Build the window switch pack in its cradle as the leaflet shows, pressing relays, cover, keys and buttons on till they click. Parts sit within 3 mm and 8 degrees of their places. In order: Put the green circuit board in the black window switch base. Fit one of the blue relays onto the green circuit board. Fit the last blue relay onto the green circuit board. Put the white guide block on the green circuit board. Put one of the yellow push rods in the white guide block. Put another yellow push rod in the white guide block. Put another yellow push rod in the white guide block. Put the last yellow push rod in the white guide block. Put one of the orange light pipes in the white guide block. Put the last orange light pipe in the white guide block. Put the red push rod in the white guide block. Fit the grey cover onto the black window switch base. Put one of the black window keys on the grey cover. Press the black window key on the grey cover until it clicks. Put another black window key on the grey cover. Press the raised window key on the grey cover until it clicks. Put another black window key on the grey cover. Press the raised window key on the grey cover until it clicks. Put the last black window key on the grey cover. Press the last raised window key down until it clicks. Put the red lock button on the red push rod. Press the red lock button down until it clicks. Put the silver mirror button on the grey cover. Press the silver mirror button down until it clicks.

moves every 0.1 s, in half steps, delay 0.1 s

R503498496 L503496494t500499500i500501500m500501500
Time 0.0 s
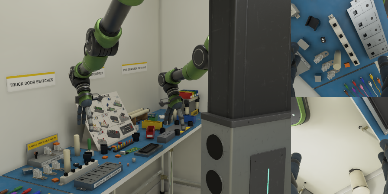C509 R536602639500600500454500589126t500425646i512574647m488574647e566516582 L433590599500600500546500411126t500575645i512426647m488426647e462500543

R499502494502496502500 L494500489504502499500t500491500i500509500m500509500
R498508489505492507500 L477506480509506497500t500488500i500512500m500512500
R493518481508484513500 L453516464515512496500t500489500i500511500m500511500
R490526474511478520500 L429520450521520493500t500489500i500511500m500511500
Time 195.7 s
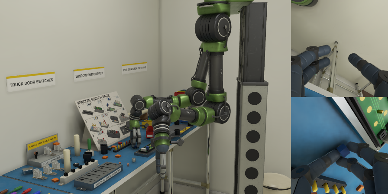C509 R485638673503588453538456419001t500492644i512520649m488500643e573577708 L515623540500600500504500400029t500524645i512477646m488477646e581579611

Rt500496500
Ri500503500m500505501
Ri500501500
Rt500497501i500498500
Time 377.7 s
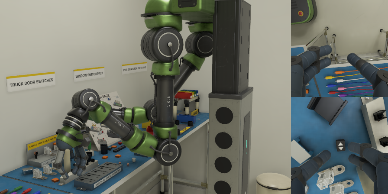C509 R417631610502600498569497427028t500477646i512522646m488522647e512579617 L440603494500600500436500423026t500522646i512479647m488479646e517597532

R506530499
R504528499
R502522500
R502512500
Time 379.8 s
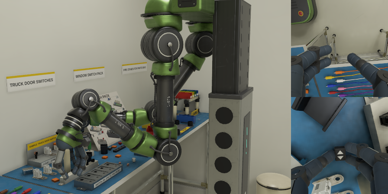C509 R418637609502600498569497428014t500485645i512517646m488516646e513580617 L440603494500600500436500423026t500522646i512479647m488479646e517597532

R555448499500490500500
R575440498500488500500
R594432497498486500500
R606432497498484500500
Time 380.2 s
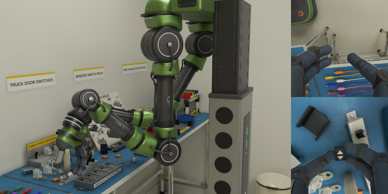C509 R428627609502600498573497432014t500485645i512517646m488516646e521585618 L440603494500600500436500423026t500522646i512479647m488479646e517597532

R614438499500484500500
R620450498500482498500
R626462497500482498500
R628478497500482498500
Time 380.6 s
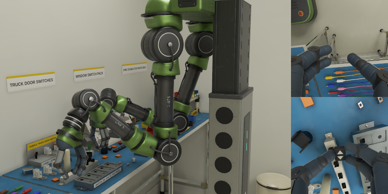C509 R448616608502600498580497440014t500485645i512517646m488516646e536592621 L440603494500600500436500423026t500522646i512479647m488479646e517597532

R630492498500482498500
R626506499500482498500
R618512498500482498500
R594512497500486498500
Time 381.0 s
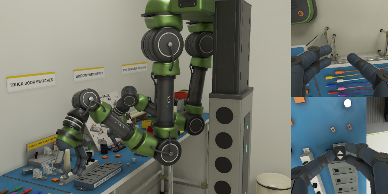C509 R468615608502600498585497448014t500485645i512517646m488516646e555597626 L440603494500600500436500423026t500522646i512479647m488479646e516597532

R567510499498490500500
R538506500
hold
R504500499500500498500
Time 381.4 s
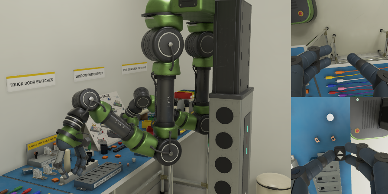C509 R482617607502600498589497454014t500485645i512517646m488516646e568597630 L440603494500600500436500423026t500522646i512479647m488479646e516597532

hold
hold
B500499500
B500493500
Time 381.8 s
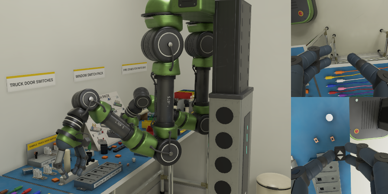C509 R482617607503600498589496454014t500485645i512517646m488516646e568597630 L440603494500600500436500423026t500522646i512479647m488479646e516597532

B500481500
B500466499
B500454498
B500445498
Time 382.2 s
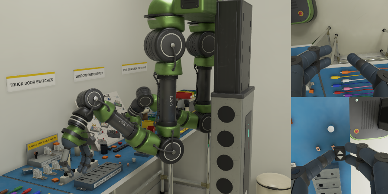C509 R485617613504600499589496454014t500485645i512517646m488516646e572597637 L443604499500600501436501423026t500522646i512479647m488479646e520597539

R505500505 B501440499
B501439499
B500442499
B500448498
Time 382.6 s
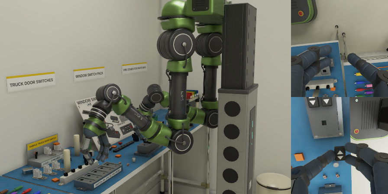C509 R499617640503600498589496454014t500485645i512517646m488516646e583597660 L456603527500600500436500423026t500522646i512479647m488479646e531597562

B500457498
B500469499
B500482500
hold
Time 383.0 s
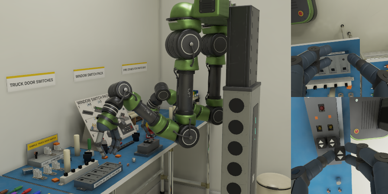C509 R508617656503600497588496453014t500485645i512517646m488516646e593597677 L464603543500600500436500423026t500522646i512479647m488479646e540597579

R497498493502500500500
Rt500505499i500494498m500493498
hold
hold
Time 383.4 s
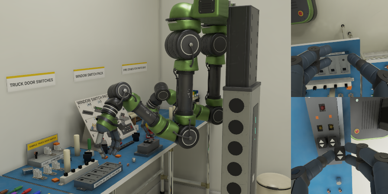C509 R507617655503600498588496453014t500485645i512517646m488516646e593597678 L463604542500600501436500423026t500522646i512479647m488479646e541597580

hold
R504500501
Rt500507497m500495498
hold
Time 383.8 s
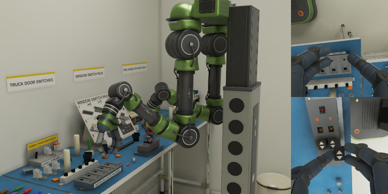C509 R507617656503600498588497453014t500484646i512516646m488515646e593597678 L464603543500600500436500423026t500522646i512479647m488479646e541597580

hold
hold
hold
R504504515
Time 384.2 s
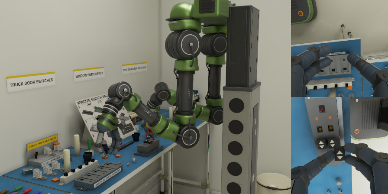C509 R507617656503600498588497453014t500485645i512516646m488515646e593597678 L464603543500600500436500423026t500522646i512479647m488479646e541597580

R506512527500498500500
R507522542
R508528548500496502500
R508532540
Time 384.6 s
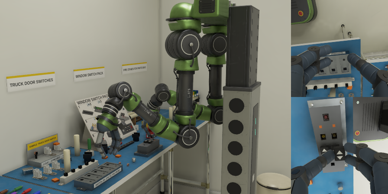C509 R508619660503600498589496454014t500485645i512516646m488515646e596597679 L464603543500600500436500423026t500522646i512479647m488479646e541597580

R506530525
R504520511
hold
hold
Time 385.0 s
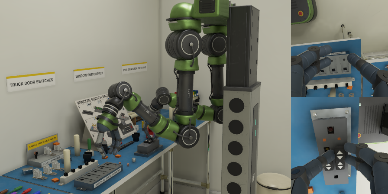C509 R509625665503600498589497455014t500485645i512516646m488515646e601597680 L464603543500600500436500423026t500522646i512479647m488479646e541597580

hold
R500502500502500500500
R500504500
R500506498
R502506498
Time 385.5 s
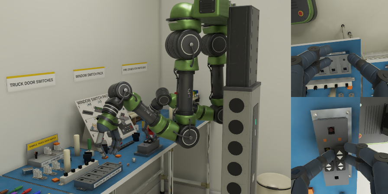C509 R508625665502600499589497455014t500485645i512516646m488515646e601597680 L464603543500600500436500423026t500522646i512479647m488479646e541597580

R502508500
R502506500
R502504500
hold
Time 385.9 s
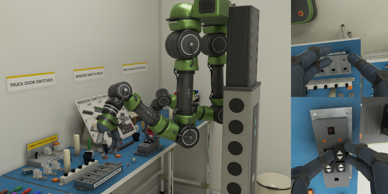C509 R508626665503600499589497455014t500485645i512516646m488515646e601597680 L464603543500600500436500423026t500522646i512479647m488479646e541597580

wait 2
R502500500t500505499i500496499m500496499
Rt500502500i500499500m500499500
Rt500499500i500501500m500501500
Rt500498500i500502500m500502500
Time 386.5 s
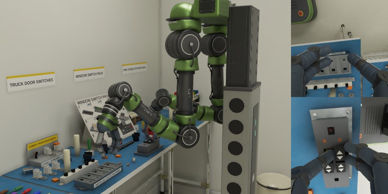C509 R508626665502600499589497455014t500484645i512516646m488515646e601597680 L464603543500600500436500423026t500522646i512479647m488479646e541597580

Rt500497500i500503500m500503500
Rt500496500i500504500m500504500
Ri500503500m500504500
Rt500497500
Rt500497500i500501500m500502500
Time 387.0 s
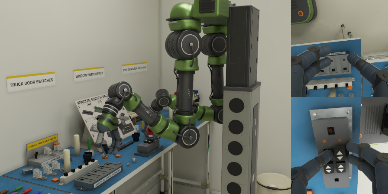C509 R508627665503600499589497455023t500480645i512520646m488520646e602597680 L464603543500600500436500423026t500522646i512479647m488479646e541597580

Ri500501500
R502496500m500501500
R507480497
R513464494
R524468488
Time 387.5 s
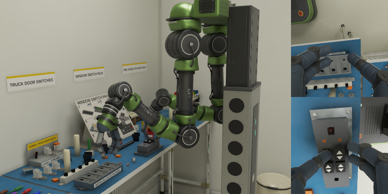C509 R508626665503600499589497455027t500477645i512521646m488521647e601597680 L464603543500600500436500423026t500522646i512479647m488479646e541597580

R535482484
R531496487
R517500493
hold
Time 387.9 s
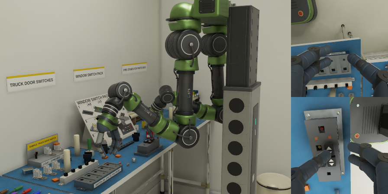C509 R513622662502600499589498455028t500477645i512521646m488522647e604597682 L464603543500600500436500423026t500522646i512479647m488479646e541597580

hold
hold
hold
R502506500
R502514500
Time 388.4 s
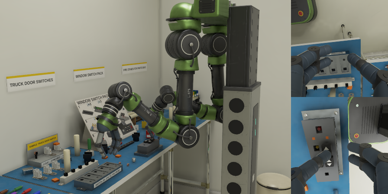C509 R514622662502600499589497455028t500477645i512521646m488522647e604597682 L464603543500600500436500423026t500522646i512479647m488479646e541597580

R502520500
R502520500
R504524501
R504526501t500498501
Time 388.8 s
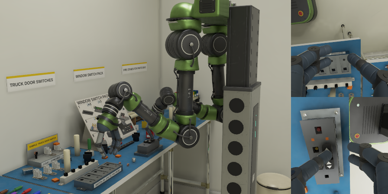C509 R513624662502600499589498455026t500478645i512521646m488522647e605596682 L464603543500600500436500423026t500522646i512479647m488479646e541597580

hold
Rt500496502
R506520499t500495503
hold
